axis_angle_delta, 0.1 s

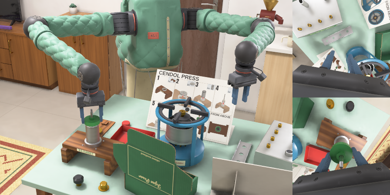R 822 -520 208, 0 0 -100, -5 -100 0, 64. L 983 68 301, 0 0 -100, 19 -98 0, 42. Base. Camera 2159 -685 992, -85 26 -45, 28 96 1

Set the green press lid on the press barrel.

right position: 0.0 0.0 -0.3; rotation: 0.03 0.03 -1.00 1.0; gripper: 5.4
left position: 0.0 0.0 0.0
base: 0.0 0.0 0.0
